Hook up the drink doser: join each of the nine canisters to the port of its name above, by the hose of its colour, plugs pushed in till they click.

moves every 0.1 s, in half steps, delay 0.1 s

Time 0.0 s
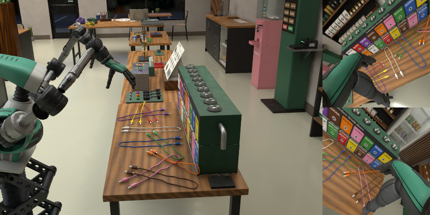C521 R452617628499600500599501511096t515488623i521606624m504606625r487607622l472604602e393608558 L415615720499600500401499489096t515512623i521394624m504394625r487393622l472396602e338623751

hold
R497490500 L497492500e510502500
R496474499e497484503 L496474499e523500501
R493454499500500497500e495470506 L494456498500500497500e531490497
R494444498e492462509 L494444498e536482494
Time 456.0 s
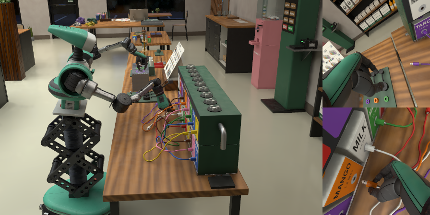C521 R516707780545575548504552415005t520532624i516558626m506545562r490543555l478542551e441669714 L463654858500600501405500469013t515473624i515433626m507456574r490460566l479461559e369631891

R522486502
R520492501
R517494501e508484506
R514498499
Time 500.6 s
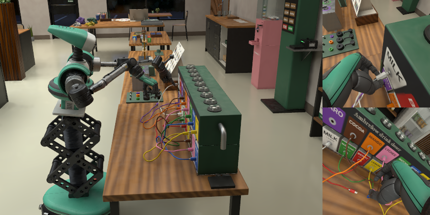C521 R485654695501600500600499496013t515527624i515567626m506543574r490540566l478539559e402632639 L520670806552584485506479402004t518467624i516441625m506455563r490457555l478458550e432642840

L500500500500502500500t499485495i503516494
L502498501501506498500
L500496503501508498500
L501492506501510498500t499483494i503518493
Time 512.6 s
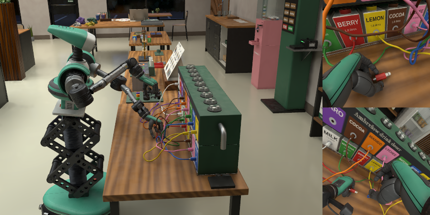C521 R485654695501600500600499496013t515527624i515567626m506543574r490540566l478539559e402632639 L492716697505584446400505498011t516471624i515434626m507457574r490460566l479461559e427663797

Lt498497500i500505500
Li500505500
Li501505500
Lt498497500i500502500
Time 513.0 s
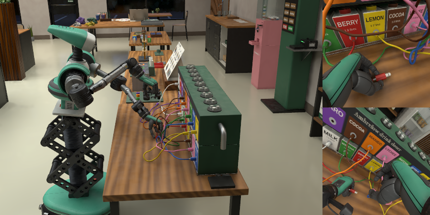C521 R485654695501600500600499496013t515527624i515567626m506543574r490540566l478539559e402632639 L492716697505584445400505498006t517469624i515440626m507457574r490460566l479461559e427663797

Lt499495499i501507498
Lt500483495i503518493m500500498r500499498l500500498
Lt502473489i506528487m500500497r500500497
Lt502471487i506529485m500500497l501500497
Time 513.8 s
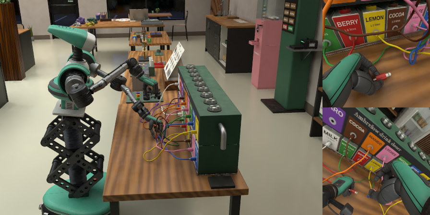C521 R485654695501600500600499496013t515527624i515567626m506543574r490540566l478539559e402632639 L492717696505584446400505498003t517467624i516442625m507456569r490460561l479460555e427663797

hold
Lm500500497r500499497l500499498
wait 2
L496478502m500499497r500499498l500499498
L487452503
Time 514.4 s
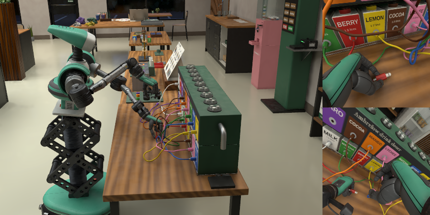C521 R485654695501600500600499496013t515527624i515567626m506543574r490540566l478539559e402632639 L492717697505584446400505498003t517468624i516443625m507456565r490459558l479460553e427663798

L468426504500494500500t501473489i505526488
L445420509500484503500t501478491i504522490r499499499l500499499e516478531
L428420515501474506500t501475490i505525489e514480527
L420424525501470506500t502472488i505528486r499498499e511484522
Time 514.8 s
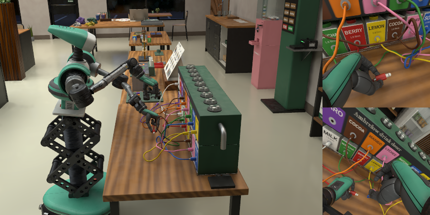C521 R485654695501600500600499496013t515527624i515567626m506543574r490540566l478539559e402632639 L483701699509584446401504488004t516468624i517442626m507455563r490458556l478458551e430659804

L418432539501464506500t503471487i505529485e506492521
L421436554499462507500r500499500e507488519
L428442568499460507500e512472523
L438446578501458508500e517456527
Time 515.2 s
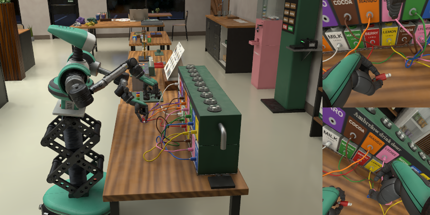C521 R485654695501600500600499496013t515527624i515567626m506543574r490540566l478539559e402632639 L469689707518584449406500467003t516467624i516442626m507455563r490457556l478458550e432656809

L448450587501458508500e519436531
L459452593498458509500e518426538
L471454598499458507500e515418544
L480456603499456507500e509434546
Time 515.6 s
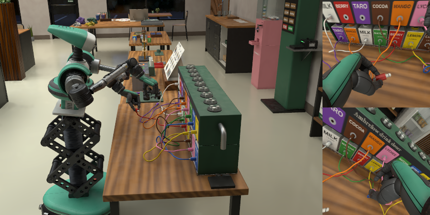C521 R485654695501600500600499496013t515527624i515567626m506543574r490540566l478539559e402632639 L460679725528584454419495441003t516467624i516442626m507455563r490457556l478458550e435642816

L488460605498456509500e502458551
L498462605496456507500e498456556
L510468607496454507500e494440560
L523470607495454506500e487424562
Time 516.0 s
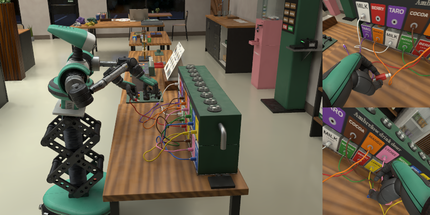C521 R485654695501600500600499496013t515527624i515567626m506543574r490540566l478539559e402632639 L459671746537585462440490420003t516467624i516442626m507455563r490457556l478458550e435632828

L538478602495452506500e483428558
L551486595495452506500e483454548
L569494583495454506500e488486537
L582500573495458503500t504474490i505526488e494506523
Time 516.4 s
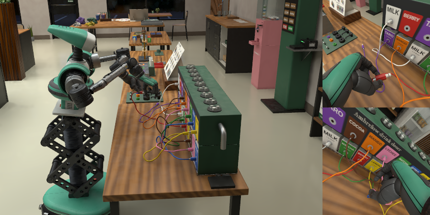C521 R485654695501600500600499496013t515527624i515567626m506543574r490540566l478539559e402632639 L468667766545585472469485406003t516467624i516442626m507455563r490457556l478458550e432623838

L594504559495460503500t503482494i503519493e499508507
L598504548496464502500t503481493i504520492e505504488
L604502534494468501500t502478492i504523490
L608502527496472499500t502475490i505526488
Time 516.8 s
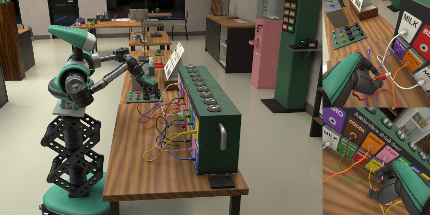C521 R485654695501600500600499496013t515527624i515567626m506543574r490540566l478539559e402632639 L490668778550585482498480402003t518467624i519441626m507455563r490457556l478458550e433624838

L607502518t502473489i502530485
L603502513500494500500t503471488i503531484
L590500507i506530485e507500454
L570500503e505496457
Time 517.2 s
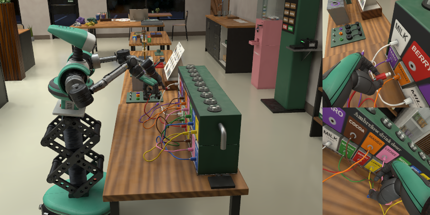C521 R485654695501600500600499496013t515527624i515567626m506543574r490540566l478539559e402632639 L509669782550585486507480402003t518467624i516442626m507455563r490457556l478458550e435626828

L540496499
L514498499
L501500498500502497500t501475490i505527487
Lt500483494i503519492
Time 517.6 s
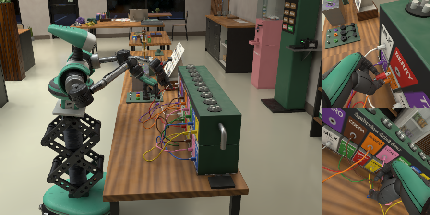C521 R485654695501600500600499496013t515527624i515567626m506543574r490540566l478539559e402632639 L516669782551585486506480402003t518467624i516442626m507455563r490457556l478458550e435625825

Lt500488496i503514495
hold
hold
hold
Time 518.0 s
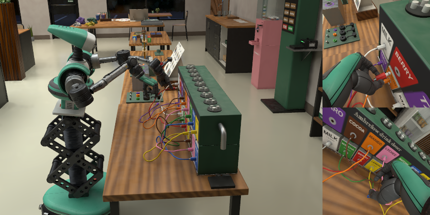C521 R485654695501600500600499496013t515527624i515567626m506543574r490540566l478539559e402632639 L516669782551585485506479402004t518467624i517441626m507455563r490457556l478458550e435625825

L511502499
L524504499
L526504500
L519500503
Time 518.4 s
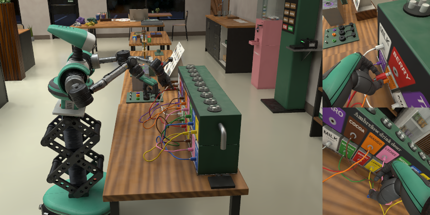C521 R485654695501600500600499496013t515527624i515567626m506543574r490540566l478539559e402632639 L519669782551585485506479402004t518467624i517441626m507455563r490457556l478458550e435626822

L512498502
L510498500
hold
L503500500
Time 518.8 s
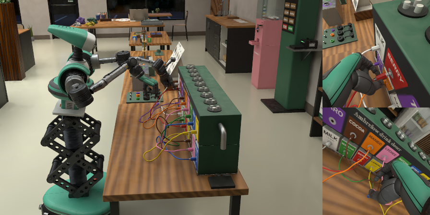C521 R485654695501600500600499496013t515527624i515567626m506543574r490540566l478539559e402632639 L522669782551585485506479402004t518467624i517441626m507455563r490457556l478458550e435626820

hold
hold
hold
L502496501t500486496i501516494
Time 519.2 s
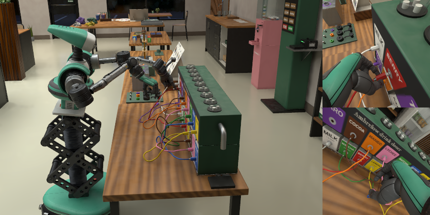C521 R485654695501600500600499496013t515527624i515567626m506543574r490540566l478539559e402632639 L522670782551585485506479402004t518467624i517441626m507455563r490457556l478458550e435626820

L504494501
L504492501t501485495
L506494502
L510494503500496500500t502481494i504520492
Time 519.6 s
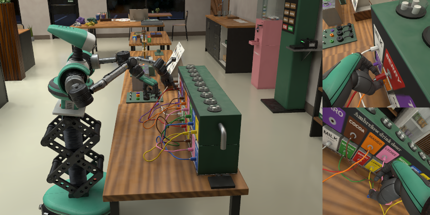C521 R485654695501600500600499496013t515527624i515567626m506543574r490540566l478539559e402632639 L522669782551585485506479402004t517468624i516441626m507455563r490457556l478458550e435626819

L513494500500492500500t502478492i505523490
L514498499500490503500t503475490i505526488
L517500498500490503500t504472488i506529485
L516502500500492500500t505469486i507532483
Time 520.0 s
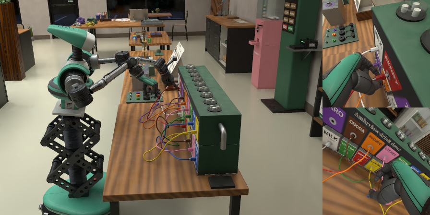C521 R485654695501600500600499496013t515527624i515567626m506543574r490540566l478539559e402632639 L523668782550586488511480403003t516467624i516441626m507455563r490457556l478458550e435626813

Lt505468485i507534482
hold
hold
L503500500t503484494i503518493
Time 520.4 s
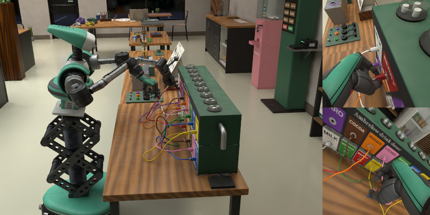C521 R485654695501600500600499496013t515527624i515567626m506543574r490540566l478539559e402632639 L524668782551585489514480403003t515466624i516441626m507455563r490457556l478458550e435626811

L500500497t500501500i500501500
L500500497500498497500i500499500
L498500499501496493500t500502500i500499500
L496502499502494491500t500502500i500499499
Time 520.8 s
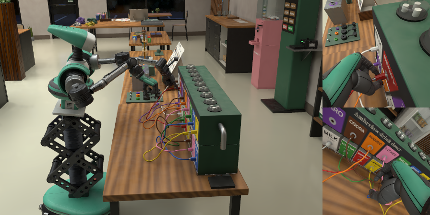C521 R485654695501600500600499496013t515527624i515567626m506543574r490540566l478539559e402632639 L524668782552585490514479403006t515468624i515438626m507455563r490457556l478458550e435626812

L490504500502494491500t500503500i500499499
L480504499t500503500i500497499
L472506500500498497500t500501500
L479504501m500500502r500501502l500501501
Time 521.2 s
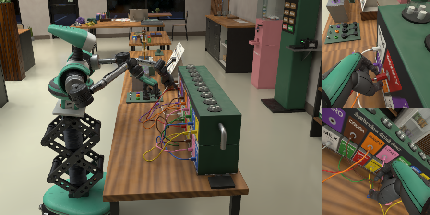C521 R485654695501600500600499496013t515527624i515567626m506543574r490540566l478539559e402632639 L521669782557582492516480403010t515471624i515436625m507455563r490457556l478458550e436627817

Lm500503504r500504504l501503503
L498500499m500501507r500501505l500502504
L498500499t500499501i500502500m499500510r500501509l501502508
Lt499497501i500504500r500500507
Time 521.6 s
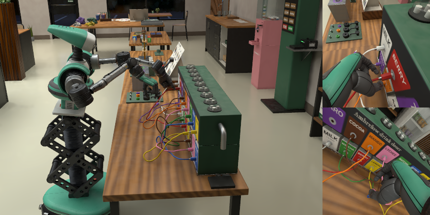C521 R485654695501600500600499496013t515527624i515567626m506543574r490540566l478539559e402632639 L520669782557582492516479404009t515470624i515435625m507457568r490459560l478460554e436627818

Li500504500
Lt500495500i500505500
Lt500495500i500505500
Lt500495500i500505500
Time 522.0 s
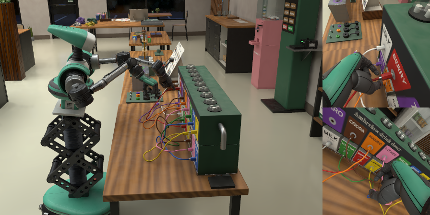C521 R485654695501600500600499496013t515527624i515567626m506543574r490540566l478539559e402632639 L520669782557582492516479404004t515466625i516440625m506456574r490460566l479461559e436627818

Lt500500499i501505500
Lt500501500i500505500
Lt500499500i500503500
Lt501488497i501509496m500500499r500500499l500500499
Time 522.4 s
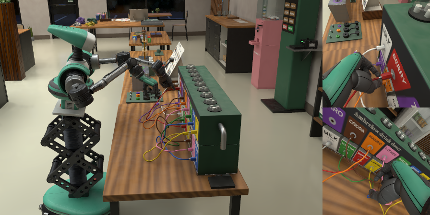C521 R485654695501600500600499496013t515527624i515567626m506543574r490540566l478539559e402632639 L520669782557582492517479404001t515466625i516445626m506456574r490460566l479461560e436627818

Lt502478493i503518492m500500497r500500497l501500497
Lt503471488i505525487
L500500500i505525488m500500497r500500497
Lm500500497r500500497l501500497
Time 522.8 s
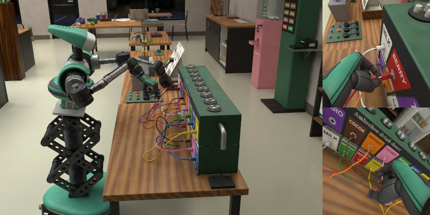C521 R485654695501600500600499496013t515527624i515567626m506543574r490540566l478539559e402632639 L520669782557582492516479404000t515462624i516445625m506456571r490460563l479461557e436627818

Lm500500497
Lm500500497r500500497
L502500501m500500497r500500497l500500498
L504498501m500500497
hold
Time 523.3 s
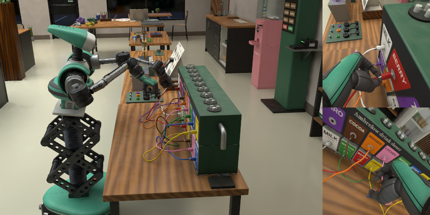C521 R485654695501600500600499496013t515527624i515567626m506543574r490540566l478539559e402632639 L520669782557582492516479404000t515462624i516445626m506456567r490460559l479461553e436627818

L507496501m500500497r500499498l500499499
L513496500
L518494500
L523494498m500499498r500499499l500499499
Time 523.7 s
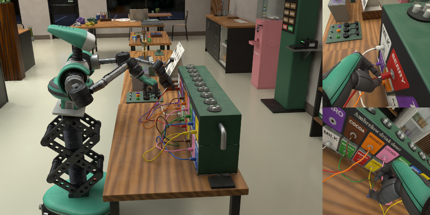C521 R485654695501600500600499496013t515527624i515567626m506543574r490540566l478539559e402632639 L520669781556582492516479404000t515462624i516444626m506455564r490459558l479460552e435627816

L528496497
L531498497
L530502499t505476489r499499499l500499499
L531506500
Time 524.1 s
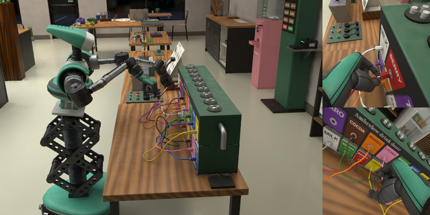C521 R484653695501600500600499496013t515527624i515567626m506543574r490540566l478539559e402632639 L521668781556583493517480404000t512459623i516442626m506454563r490458557l478459551e435627812

L532506503
L529506506
L529502506
L524500502
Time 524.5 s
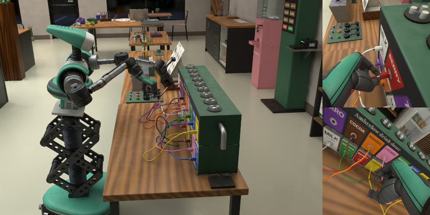C521 R484653695501600500600499496013t515527624i515567626m506543574r490540566l478539559e402632639 L523668781556583493518480404000t511458623i516441626m506454563r490458556l478458551e435627811

L521496497
L522496495
L522498495
L523500498
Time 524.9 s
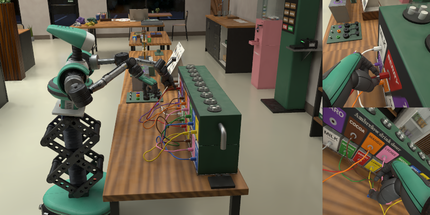C521 R484653695501600500600499496013t515527624i515567626m506543574r490540566l478539559e402632639 L523668781555583493518480404000t511457622i515440627m506454563r490458556l478458551e435627811

Lr500499499
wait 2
L508500499500502497500t506482492i505527488m500501501r500500501l500500501e501488508
Rt500502500i500496500 L497498497500500500500t505495498i503514495m500502503r500501504l500500503e499492517
Rt500504500i500494500 L494498498t504510501i500498498m500502508r500502508l501502507e501492511
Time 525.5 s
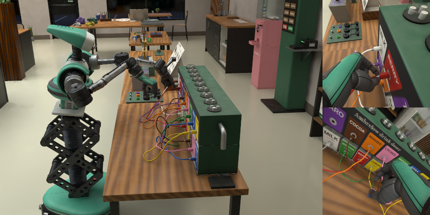C521 R485654695501600500600499496013t515527624i515566626m506543574r490540566l478539559e402632639 L522668781556583493518480404000t512458623i516441626m506455564r490458557l478458552e435626813

L496494499t503515502i499493499m500501509r500502505l501502504e501494506
Rt499504500i500494500 L496482499t503516501i499491499r500500502l500501503e498490506
Rt500504500i501494500 L493476502t501510501i499493500m500500504r500500502l500500502
Ri501494500 L489468507t500503500i499497500m500500502
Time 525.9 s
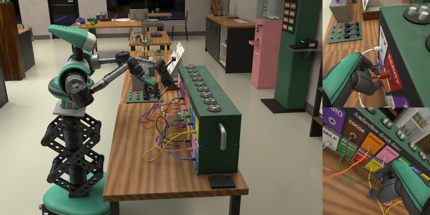C521 R485654695501600500600499496004t515532624i516559626m506543574r490540566l478539559e402632639 L521666781555583493518480404014t515474624i515433625m506456573r490459562l478460557e435625814

R501498506t500504500i501494500 L484464510500502500500
R501490530504504498500t500504500i501494499 L467464522500512503500i500501500r500500502l500500501
R501482561510508498500t500504500 L445470535502524510500t500499500
R502488598514510499500t500504500 L428474565506538515500l501500501
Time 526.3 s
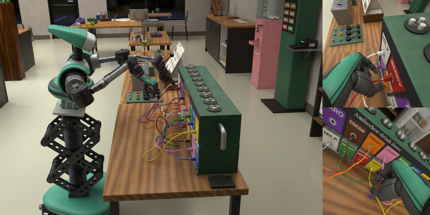C521 R486652700501600503600499493000t515536624i517552625m506543574r490540566l478539559e406632641 L515659785553584489511481402014t515473624i515433625m506457574r490459565l478460558e434621826

R506498622514512499500t500504500i500499500 L419478589507550519500r500501501e457480652
R505512634514512499500t500504500 L418484609509558520500e437484661
R506520637515512497500t500505500 L418486614511560522500l500501501e423488646
R504528636515512497500t500504499i500496499 L420490615513560521500
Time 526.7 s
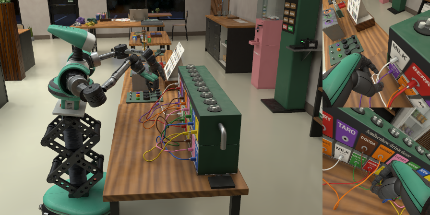C521 R487654726503599513599499485000t515540625i517552626m506543574r490540566l478539559e424635652 L498656804535591478477486404013t515473624i515433625m506457574r490460566l479460559e423618856

R504532633514512496500t501512495i502487495m500500498r500501498l501500498 L421490614517560520500
R504540633514512496500t500505498i501494498m500500497r500500497 L423494615519560518500
R504544633514512496500m500500497r500500497l501500497e566522593 L427494616520560517500
R502548632514512496500m500500497r500500497e556520596 L429496617521560515500e377518580
